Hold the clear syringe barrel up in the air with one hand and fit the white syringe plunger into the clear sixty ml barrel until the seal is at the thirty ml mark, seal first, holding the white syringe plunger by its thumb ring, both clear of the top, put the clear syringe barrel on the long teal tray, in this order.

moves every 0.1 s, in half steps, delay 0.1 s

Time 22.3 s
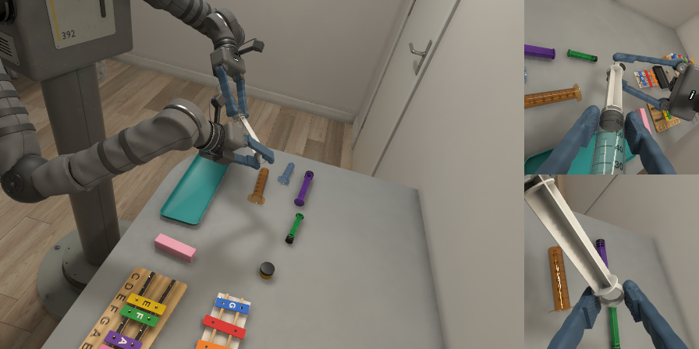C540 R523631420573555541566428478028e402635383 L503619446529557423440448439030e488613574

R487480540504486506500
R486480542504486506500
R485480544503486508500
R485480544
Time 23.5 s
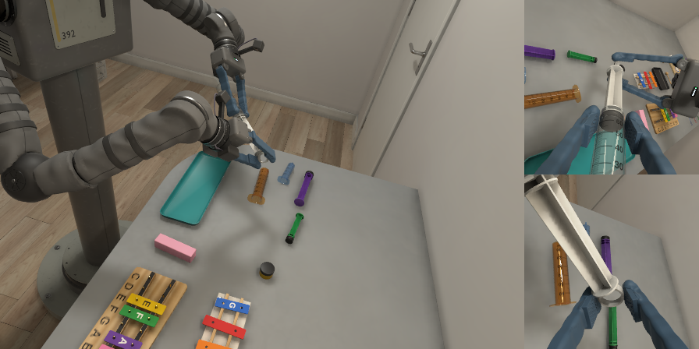C540 R523631420569560540570430485028e405630380 L503618446529557423440448439030e487613574

hold
R483482543
R482480545511490505500
R484480546509490504500
R484478546
hold
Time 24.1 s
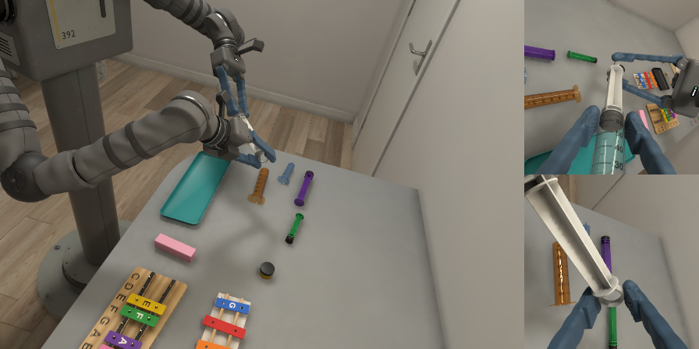C540 R523630420569560540570430485028e406630380 L503618446529557423440448439030e487613574

R482480545512490504500
R482480545
R482480545512490504500
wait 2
R480484546513492506500
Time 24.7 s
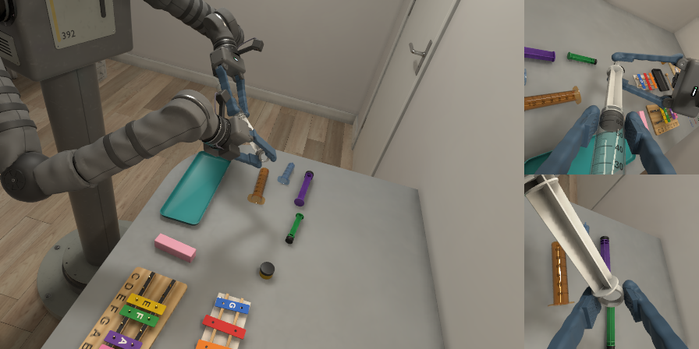C540 R523630420569560540569429486028e406630379 L504618446530556423440448439030e487613574

R478486545513494509500
R474488543515496510500
R473490542517498511500
R472490544519498512500
R472490544519498512500e499498497
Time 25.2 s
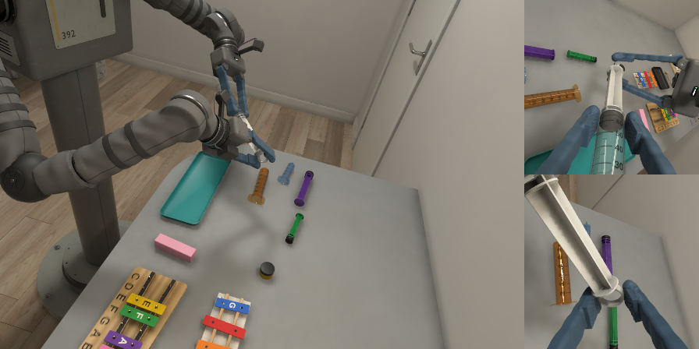C540 R522631420569561540570431484028e405630379 L503619446528557423440448439030e488613574

R473490545519498512500e500494491
R474490543517498511500e499492488
hold
R478486545515496510500
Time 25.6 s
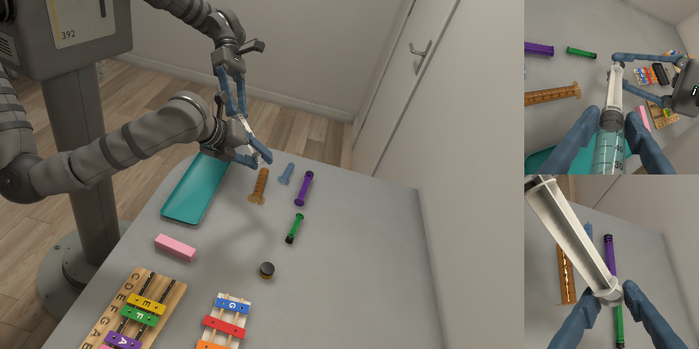C540 R521632420568561540571433481028e404629377 L503619446526559423439448440030e488612574

hold
hold
hold
R481482542513494506500
R482478540509494504500
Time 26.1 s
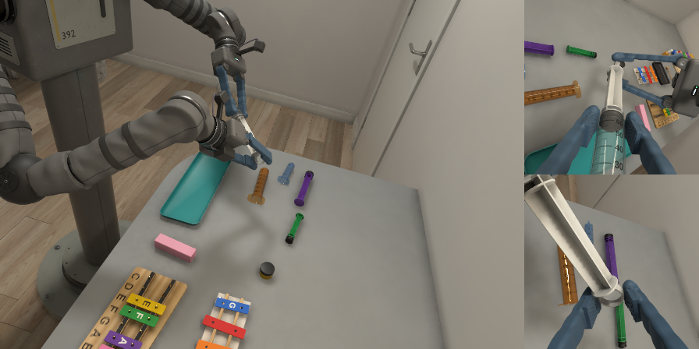C540 R521632420568562539572433480028e404629377 L503619446526559423439448440030e488612574

R485474539506494501500
R485472539504494500500
R485472539504494500500
R485474539504492500500
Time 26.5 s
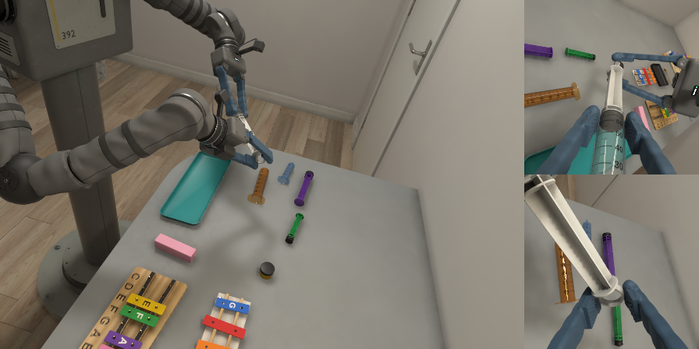C540 R522631419569562537571432482028e404628376 L503618446527557422439448441030e487613574

R483474539504492500500
R482476540
hold
hold
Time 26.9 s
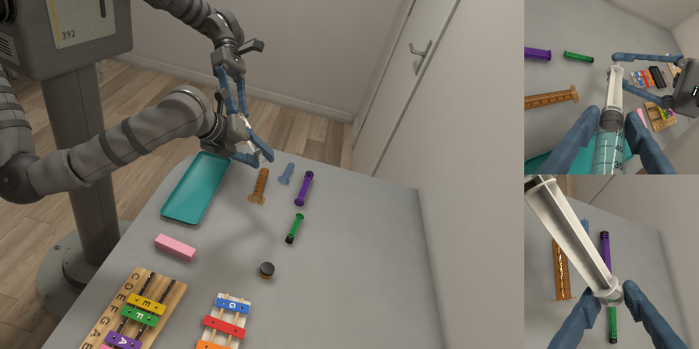C540 R522630419570562536570430484028e405627376 L503618446528555422438448441030e487613574

hold
R482482545512490504500
R485482548513488502500
R486482551514486503500
R486482551514486503500
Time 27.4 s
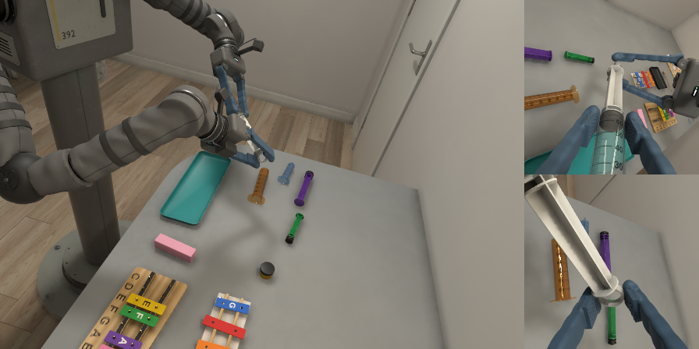C540 R522630419570561537569430485028e405628376 L503618446529556422439448440030e487613574

R484482550
R482482549513488504500
hold
hold
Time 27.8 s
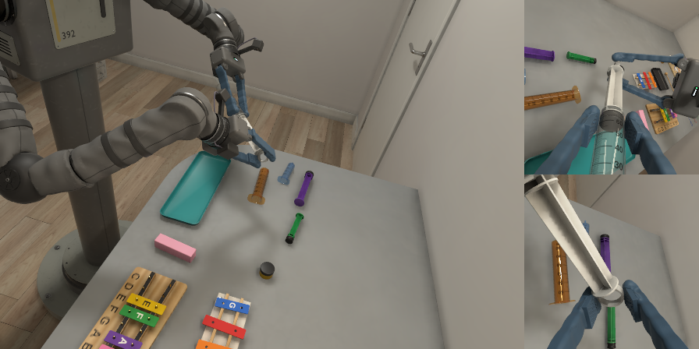C540 R523630420569561539570430486028e405628376 L503618446529556423440448439030e487613574

hold
R470470565515488505500
R460462581519486507500
R500500500500500500500 L500500500500500500500
hold
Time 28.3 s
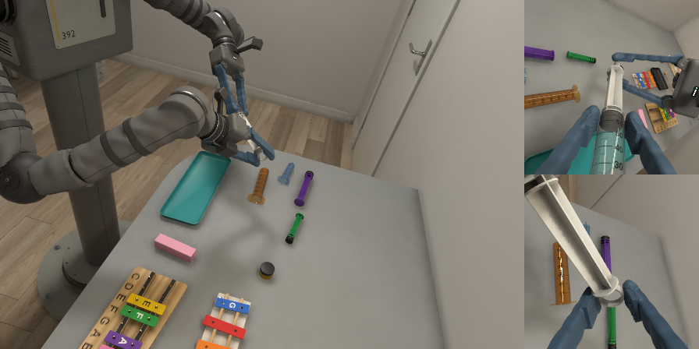C540 R522629421569560539570430486028e405628376 L502617448529556423440448439030e487612575

hold
hold
hold
R504502496
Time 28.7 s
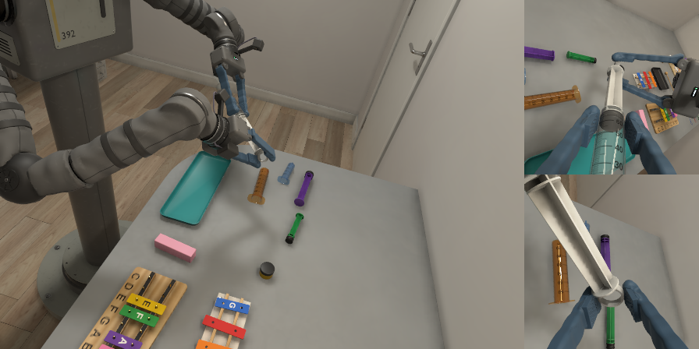C540 R523630420570561539569429487028e405627376 L503618446529556423440448439030e487613574

R509504491504500502500
R514506489504498502500
R518508486504496500500
R518510486504496500500
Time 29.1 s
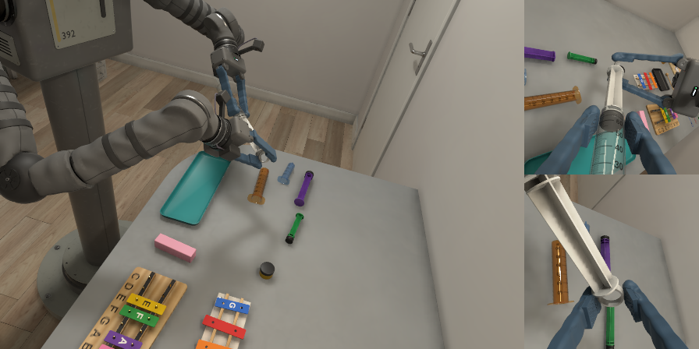C540 R524630420568560541570429487028e406627376 L504618446530556423440448439030e487614573

R515510487504496500500
R512508488502498501500
hold
hold
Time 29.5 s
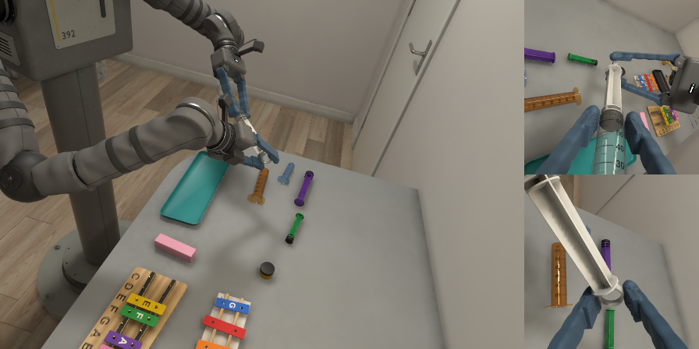C540 R525631420567559545570430488028e406627377 L504619446530556423440448439030e487614573

hold
R512508486498500504500
R514510485497498505500
R513510482494496508500
R512510481490498511500
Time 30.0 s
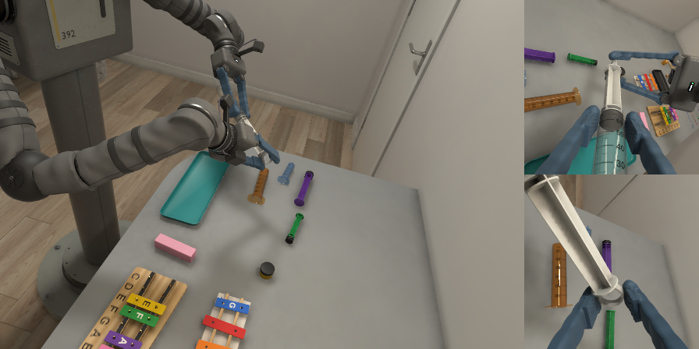C540 R526631420565560547571431489028e408625376 L504619445530556423440448439031e487614573

R507508477485502513500
R503504475482504514500
R498500472480508514500
R497498470480508513500
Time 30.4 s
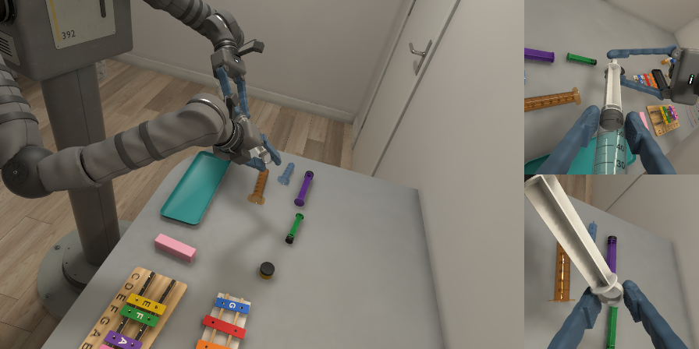C540 R526632419560567543576435494026e412620374 L504619445530556423440448439030e487614573

R500500473483506512500
R500502482488502510500
hold
hold
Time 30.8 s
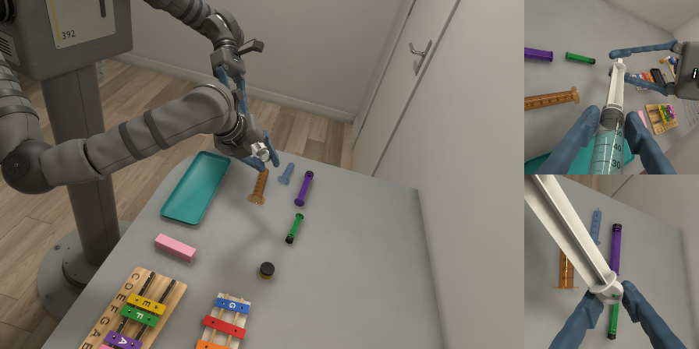C540 R525631416557574536580440497022e414615372 L504618446529556422440448440030e487614574

hold
hold
R500500500500500500500
hold
hold
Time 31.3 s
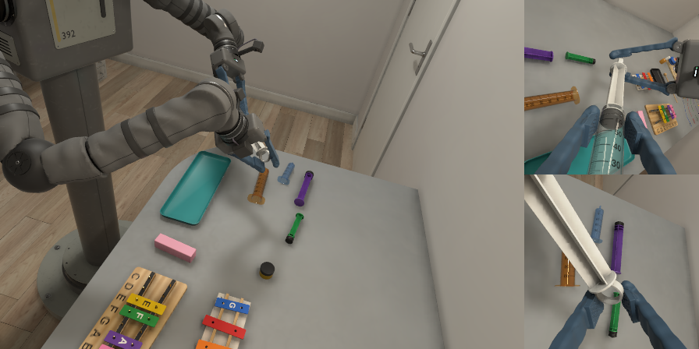C540 R525631416556575536580441497021e414615372 L504618446529556422440448440030e487614574

hold
hold
hold
R500500500500500500500
hold
hold
hold
R500500500
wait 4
R500500500500500500523
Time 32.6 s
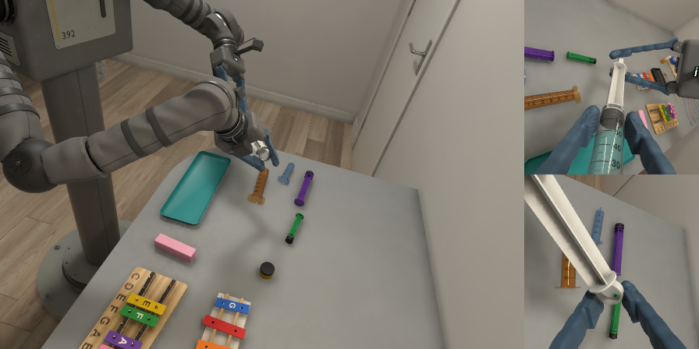C540 R525631417556574536580440497021e414615372 L503618446529556423440448439030e487613574

hold
hold
hold
hold
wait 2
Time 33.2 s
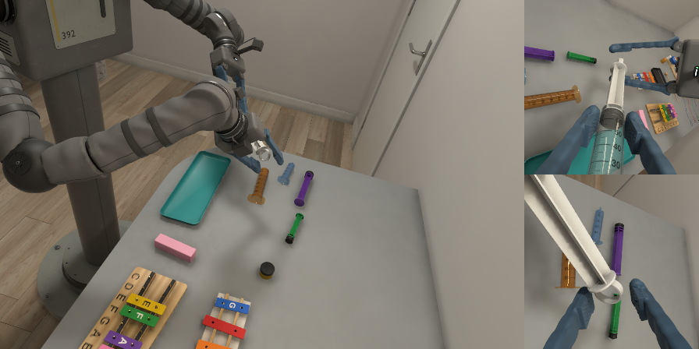C540 R525631417556574536580440497045e414615372 L503618446529556423440448439030e487613574

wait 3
R496498489501500503500 L500500500501504498500
R488496474504502504500 L499504497500510496500
R476494457511504510500 L501508494500520491500
R463490453520504514500 L501512489498530486500
R455490451526504515500 L504514488497536483500
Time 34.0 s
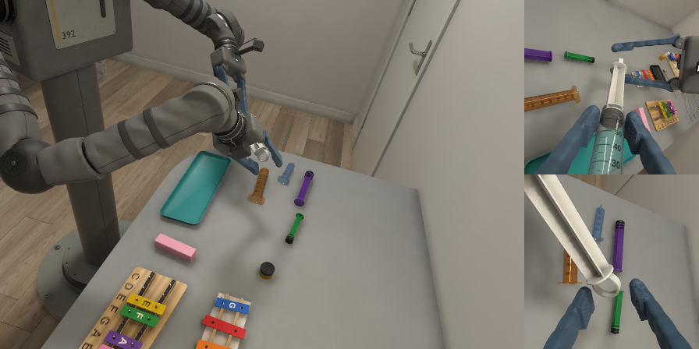C540 R523630413554575538582443494045e412614369 L503619446526556421434450444030e487613576

R450490453530504517500 L502516487496540480500
R450494457530504517500 L502516487496540480500
R451498463531504518500 L502516487496542480500
R452504467531504519500 L504516488495542479500
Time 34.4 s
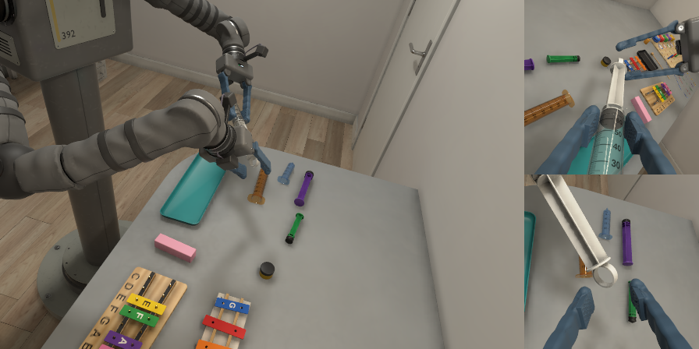C540 R515629405549573548587453484045e406615365 L503622444513552416418458461030e486610579

R452506470531504518500 L504516488495542479500
R452506472531504518500 L504516488493540479500
R451506473531504518500 L504516488492540480500
R450508480531502519500 L504516488492540480500
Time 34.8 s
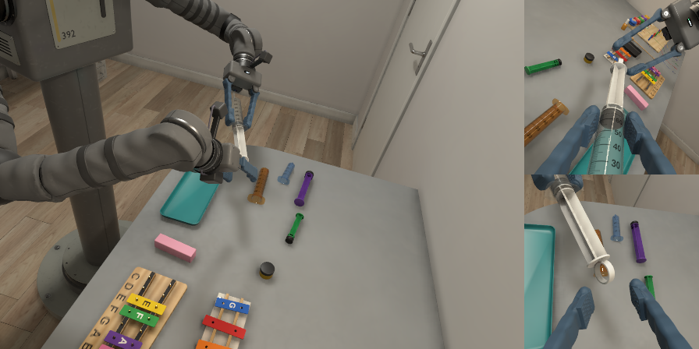C540 R507630400543568560590466474045e400617363 L504624442499549413407467483030e487609578

R452506485529502519500 L504516488492540480500
R453510492530504517491 L502516487490540479500
R454510498530504517500 L502516487489540481500
R457512506531504518500 L502516487487540480500
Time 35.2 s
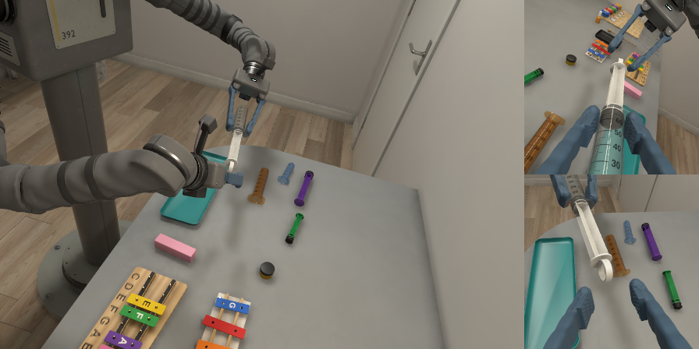C540 R499631398538561570592480468045e395619362 L504627440484546412403478506030e489610575

R460512514531504518500e476530513 L502516487487542480500
R464512518530504517500e479532516 L501516489488538483500
R471510519524502514500e483528516 L500512491489532486500
R481506515515502510500 L501508494492522489500
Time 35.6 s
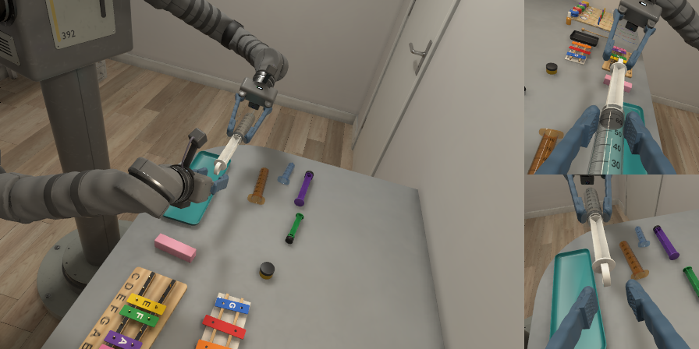C540 R492633400534551579593495463036e391624364 L505630438469542415405488529030e491612568

R488504510508500506500
hold
hold
hold
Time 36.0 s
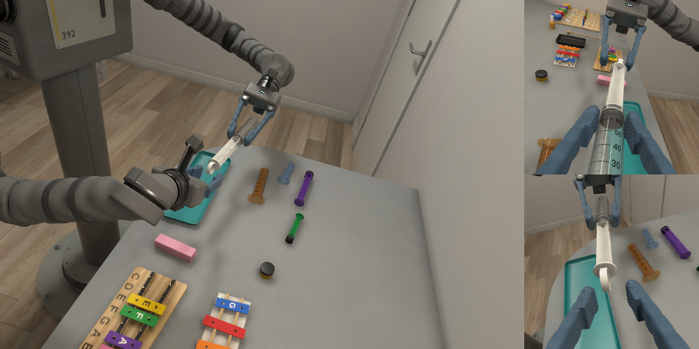C540 R490634401533549581593500463036e390625364 L505631437464541416407493536030e491613567

hold
R502502514499502497500
R505502527498504495500
R506502534
R506502528499504497500
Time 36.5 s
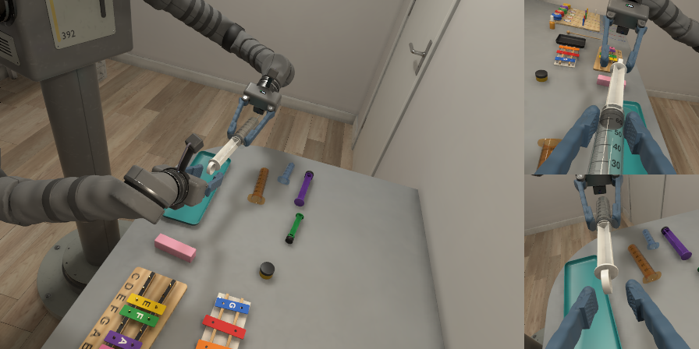C540 R491634404534548580592498462036e390627366 L505631437464541416407493536030e491613567

R506502519500502500500
hold
R502500505
hold
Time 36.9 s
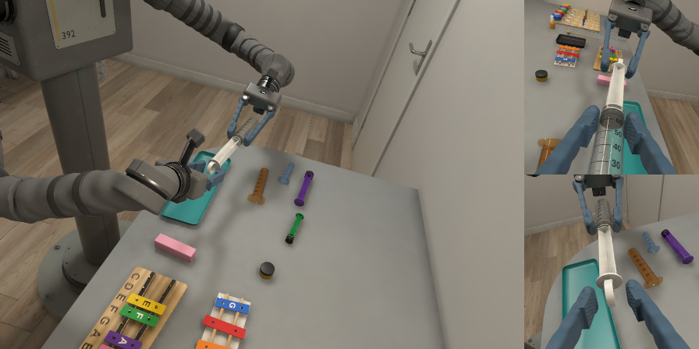C540 R492634407535548580592498460036e390628367 L505631437464541416407493536030e491613567

R500500500500500500465
R500500500
hold
hold
hold
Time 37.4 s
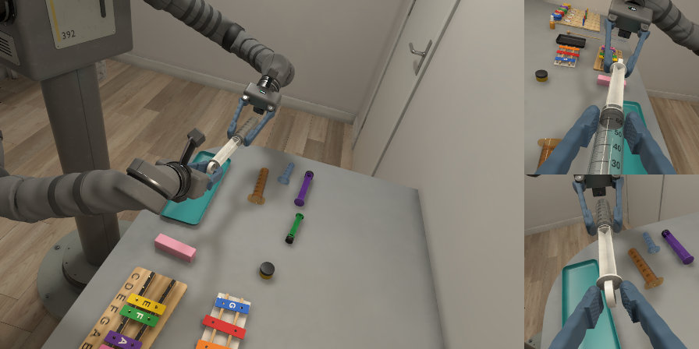C540 R492634407535548580592498460008e390628367 L505631437464541416407493536030e491613567

hold
R502500501
R504500506
R507500512501498498500
R512500521
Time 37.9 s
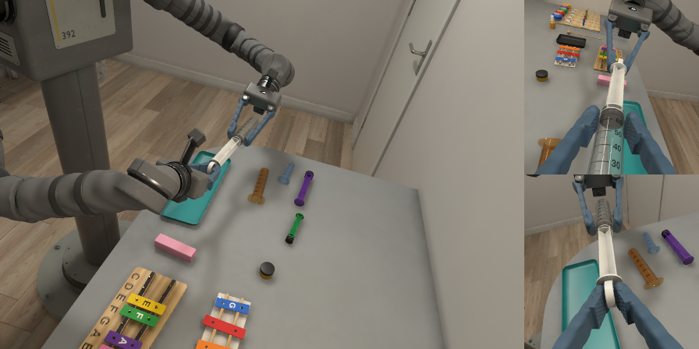C540 R492634407535548580592498461007e390628367 L505631438465541416407493536030e491613567

R514500529504496497500
R516500535505494498500
R519500538505492498500
R520500541506492496500
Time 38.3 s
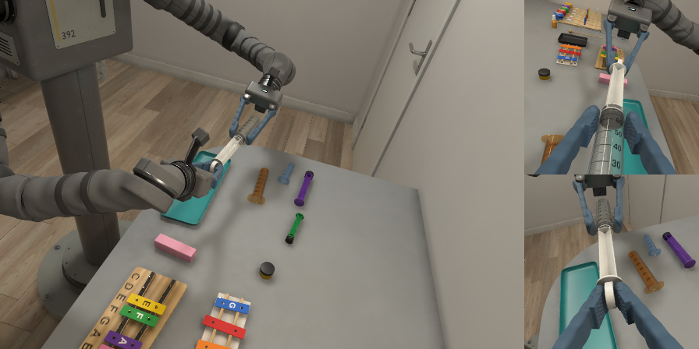C540 R494635409534547581593498462008e393628368 L506630439465542416407493535031e491612568

R520498541506492496500
R516498544
R515498546505494498500
R514496545
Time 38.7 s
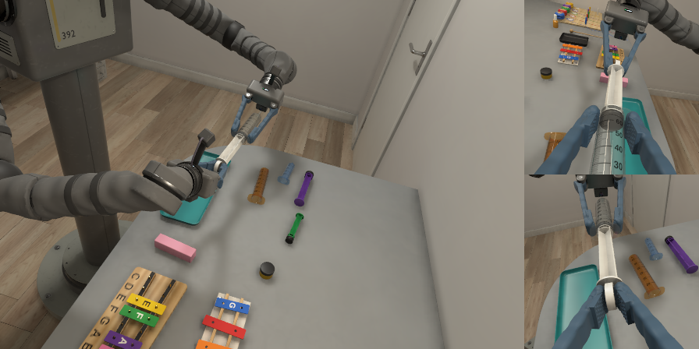C540 R496635411533546582593497464008e395628369 L507630440465542416407493535030e491611569

R513496546
R511496546505496498500
hold
hold
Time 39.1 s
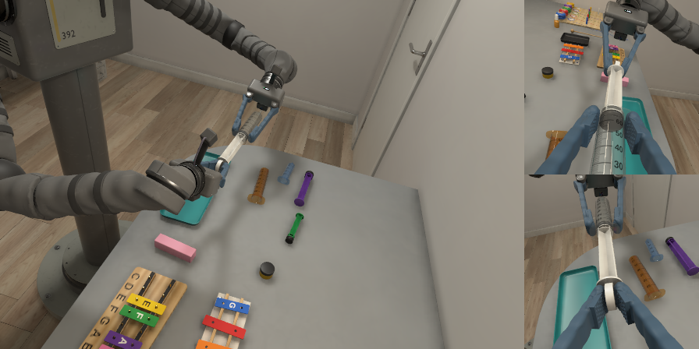C540 R496635412532546583593498465008e396628370 L508630441466542416406493535030e491611569

hold
R509494545506494501500
R510494547508494506500
R511494550511494514500
R510494552514494520500
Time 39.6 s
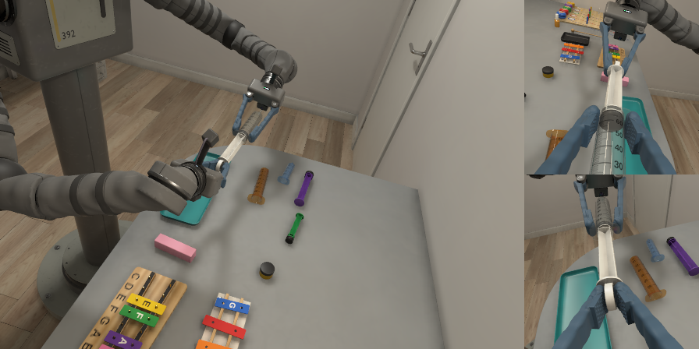C540 R497635412531546584594501465008e397627370 L508630441466542416406493534030e491611570

R507494553516494526500
R506494552515494528500
R506494552514494529500
R506494552515496532500
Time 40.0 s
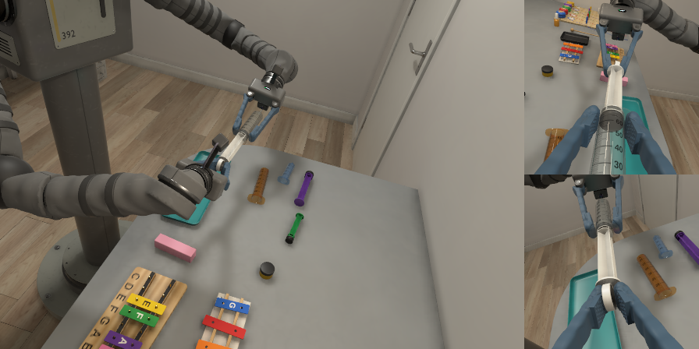C540 R497635413523544586593515467008e401624369 L508630442465542416407491535030e491611570

R507494550515496532500
R507494550514496529500
R507494550514496522500
hold
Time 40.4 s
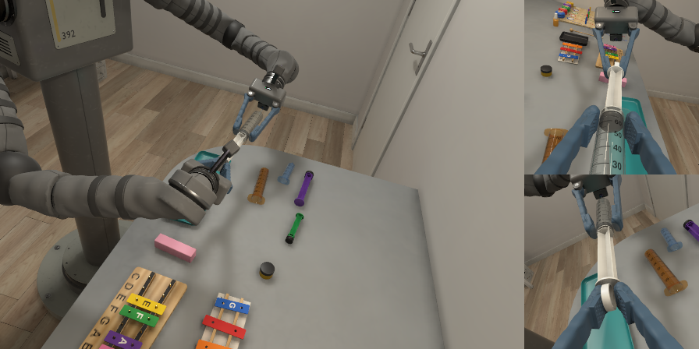C540 R496635413517543589591529469008e405621369 L508629442464541416407491535031e491611569

hold
hold
hold
hold
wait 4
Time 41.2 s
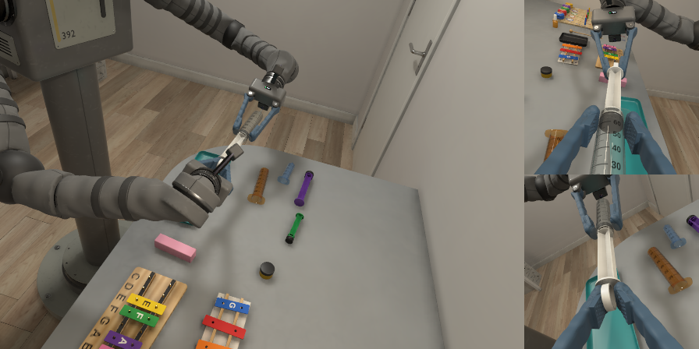C540 R496635413516542590590532470008e405621370 L508629442464541416407491536031e491611569

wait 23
R508492546504498502500
hold
hold
hold
hold
hold
hold
hold
hold
hold
hold
hold
hold
hold
hold
hold
hold
hold
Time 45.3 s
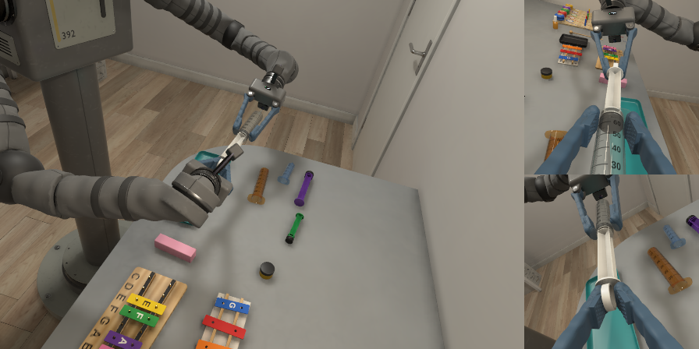C540 R496635413516542590590532469008e405621370 L508629442464540416407492535031e491611569

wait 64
R510496547503496495500e511518528
R512498548502496487500
R514500549501496480500
R514500549501496476500
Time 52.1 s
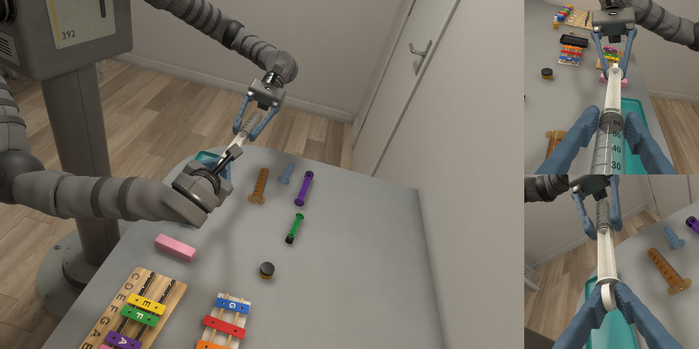C540 R497635413517541589591529469008e404623371 L508629442465541416407493535031e491611570

R514500549500496478500
R511498550501496480500
R511496550503496486500
hold
